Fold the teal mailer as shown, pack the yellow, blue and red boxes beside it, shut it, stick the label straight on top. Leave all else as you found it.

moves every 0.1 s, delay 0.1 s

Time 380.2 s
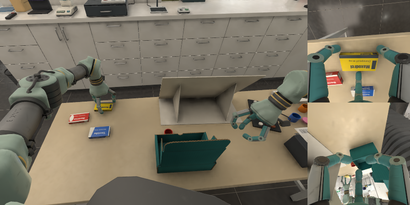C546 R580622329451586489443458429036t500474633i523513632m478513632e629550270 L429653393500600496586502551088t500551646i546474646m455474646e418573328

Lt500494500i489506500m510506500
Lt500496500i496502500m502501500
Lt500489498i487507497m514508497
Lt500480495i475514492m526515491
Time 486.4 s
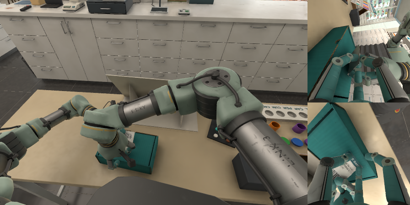C546 R468635311502599514405506470037t500474646i523513647m477514647e534556308 L468628331586513451528408526000t500504646i507496645m495496646e391601297

R500499498m500499500 L499498496
R500498498m499499500
hold
hold
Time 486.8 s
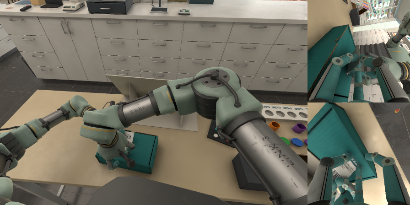C546 R467635311502599514405506470037t500474646i523513647m477513647e533556308 L467628330586513451528408526000t500504646i507496645m495496646e390601296

hold
R500500499
R500501499
R501503498
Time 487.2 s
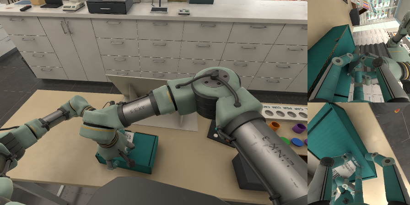C546 R467635311502599514405506470037t500474646i523513647m477512646e533556308 L467628330586513451528408526000t500504646i507496645m495496646e390601296

R501504498m500502500
R502505498m500503501
R501506499m501505502
R501506498t500499501m501506502 L501498499
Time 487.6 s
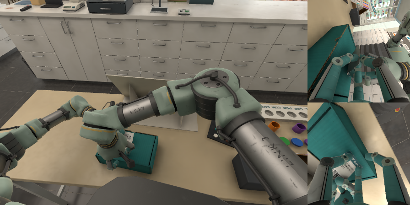C546 R467635311502599514405506470036t500474646i523513647m477512646e533556308 L467628330586513451528408526000t500504646i507496645m495495646e390601296

Rm502507503
Rt500498502m502507503
Rm503508503
Rm502510502
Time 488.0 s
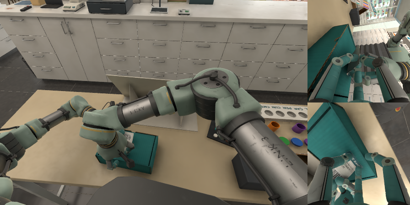C546 R467635311502599515405506470036t500474647i523513647m477512647e533556308 L467628330586513451528408526000t500504646i507495645m495495646e390601297

R502507498 Lt500477484
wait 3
Lt500480486i477514481m525516478
Lt500492493i487508491m513509489
L501497499t500506499i501500499m497500498
Lt500511501i506497502m492497501
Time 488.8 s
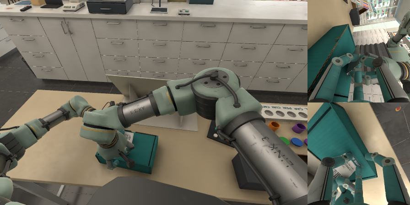C546 R467635311502599515405506470036t500474647i523513647m478513647e533556308 L467628330586513451528408526000t500505645i507495645m495496646e390601297

Li507496502m493497501
Li508498502
Li507499502
L501499499
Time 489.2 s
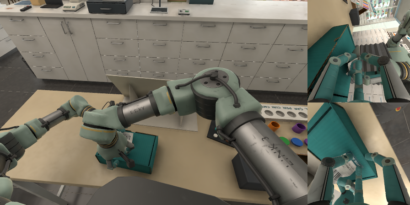C546 R467635311502599515405506470036t500475647i523513647m478513647e533556308 L467628330586513451528408526014t500515647i513491646m488493646e390601297

hold
hold
L501498499
hold
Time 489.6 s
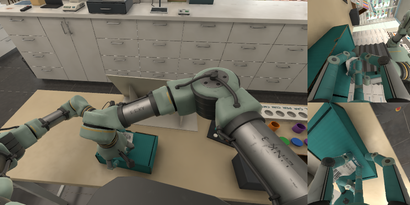C546 R467635311502599515405506470036t500475647i523513647m478513647e533556308 L467628330586513451528408526016t500515647i516492647m487493646e390601297

L501497500i499500500
L501497501i499501500
L501497503i498501500
L502498504
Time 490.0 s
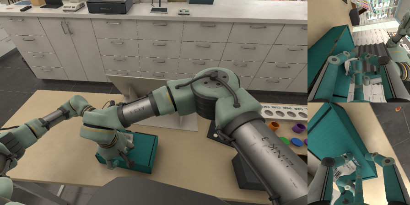C546 R467635311502599515405506470036t500475647i523513647m478513647e533556308 L467627331586513451528408526016t500516647i515491647m487493646e390601297

L502498507i499502500
L502498508
L503498510i499500499
L503497511
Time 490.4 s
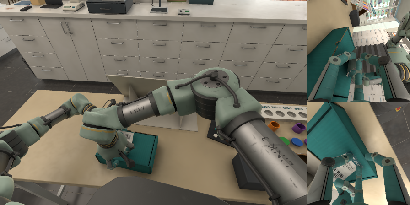C546 R467635311502599515405506470036t500475647i523513647m478513647e533556308 L468627334586513451528408526015t500516647i514493647m487493646e392601299

L504498513
L504497514
L503498511
Rt500498500m498499500 L502498506
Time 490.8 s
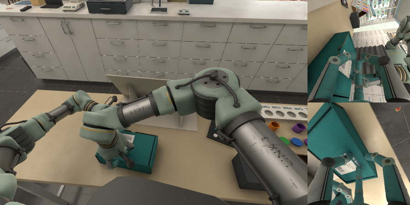C546 R467635311502599515405506470036t500475647i523513647m478514647e533556308 L469626339586513451528408526014t500516647i513492646m487493646e396601303

Rt500497499m497499499 L501499501
Rt500496500m496498499
Rt500496501m496499500
hold
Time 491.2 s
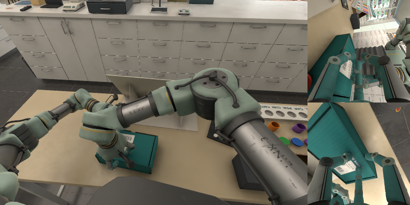C546 R467636311502599515405507470037t500473645i523513647m477512645e533556308 L469626340586513451528408526014t500516647i513492646m487493646e397601304

R502505498499500501500t500497503m497502503 L498494499t500508500i507496500m492496500
L492487501t500517500i515491500m485491500
R502502498 L485481502t500520500i518489500m482489500
R502497498t500500501m501502501 L482478502
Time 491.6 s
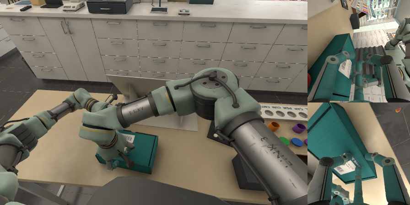C546 R467635311502599515405507469037t500474646i523513647m476512647e532556308 L467624340586513451528408526036t500527647i522487646m478487646e395599304

R502493499496500501500m502503500 L475476501
R501488501491500503500m503504500 L466473498
R502488505487500504500m501501499 L457472496i501500500
R503491511486500504500m500499500 L453471494
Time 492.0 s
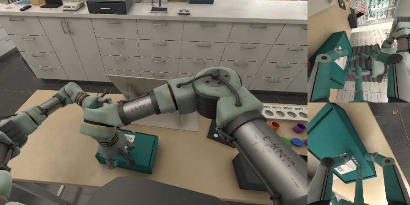C546 R467633311500600508405503469037t500473647i523513647m478515647e536556308 L457616340586513451528408526058t500537647i532481646m468481646e389592301

R504497516488500503500m499498500 L452471494
R505501518 L452471494
R504504515 L462476495
R503506508 L478485496
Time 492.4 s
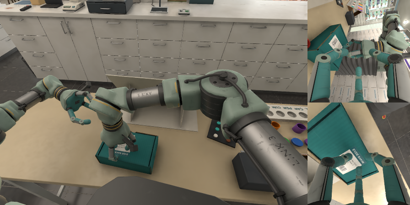C546 R468632316497600495405496469037t500473647i523513647m477514647e538558309 L440606339586513451528408526059t500537647i532481646m468481646e381583298

R502507502
R502506499
R501505499
R501505499t500500499
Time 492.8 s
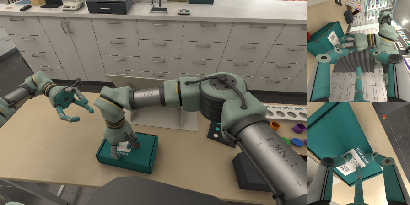C546 R469635318497600495405496469037t500474647i523513647m477513647e538560309 L436604339586513451528408526059t500537647i532481646m468481646e381582298

hold
R500505498t500498500
Rt500497501m499500500
Ri500501499
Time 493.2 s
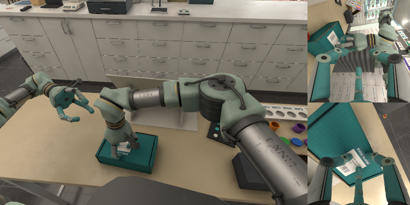C546 R469635318497600496405496469036t500474646i523513647m477513646e538560309 L436604339586513451528408526059t500537647i532481646m468481646e381582299

R501501499t500498502i500502499m498501501
R501495499t500498503
R501490502m498501502
R502488507t500498503i500500501m499500501
R504491511t500501500i500499501m501500500
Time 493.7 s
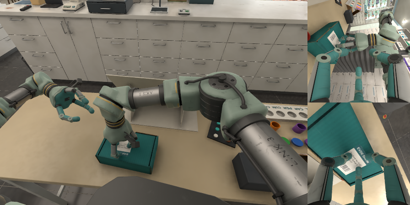C546 R469633319497600495405496469040t500472649i523514646m475514648e538558309 L436604339586513451528408526059t500537647i532481646m468481646e381582298

R505497514t500501498m502499499
R504503511t500501498
R502506506
R501507501
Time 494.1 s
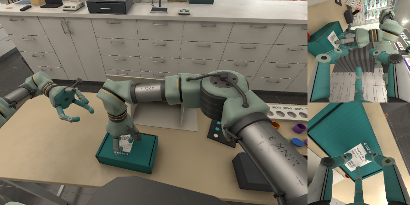C546 R470633324497600495405496469038t500473647i523513647m477513647e538559309 L436604339586513451528408526059t500537647i532481646m468481646e381582298

R501506499
R501505499
R501504498
R501505498t500501500
